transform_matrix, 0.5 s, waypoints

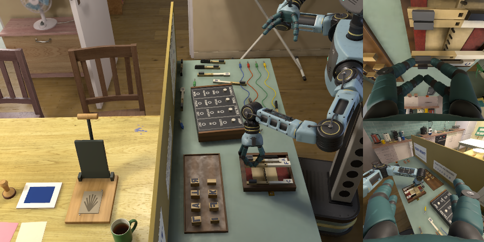R 361 88 483, 30 87 -39, 94 -33 -4, 112, tips 19 -66 131, 19 66 131, -19 66 131, -19 -66 131. L 410 470 89, -11 43 -90, -98 -21 2, 26, tips 19 20 131, 19 -22 131, -19 -7 127, -19 8 127. Base. Camera 417 1523 1264, 19 -72 -67, -97 -22 -4
right matrix: 0.163 0.941 0.295 0.361 0.353 -0.335 0.874 0.088 0.921 -0.038 -0.387 0.483; gripper: 0.112; thumb: 0.019 -0.066 0.131; index: 0.019 0.066 0.131; middle: -0.019 0.066 0.131; ring: -0.019 -0.066 0.131
left matrix: 0.181 -0.977 -0.113 0.410 -0.877 -0.212 0.431 0.470 -0.445 0.021 -0.895 0.089; gripper: 0.026; thumb: 0.019 0.020 0.131; index: 0.019 -0.022 0.131; middle: -0.019 -0.007 0.127; ring: -0.019 0.008 0.127
base: 0.000 0.000 0.000

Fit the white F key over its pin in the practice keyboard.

right matrix: 0.162 0.942 0.295 0.361 0.352 -0.335 0.874 0.088 0.922 -0.038 -0.386 0.483
left matrix: 0.163 -0.978 -0.133 0.411 -0.882 -0.205 0.425 0.470 -0.443 0.048 -0.895 0.077; gripper: 0.011; thumb: 0.019 0.010 0.128; index: 0.019 -0.007 0.126; ring: -0.019 0.007 0.127
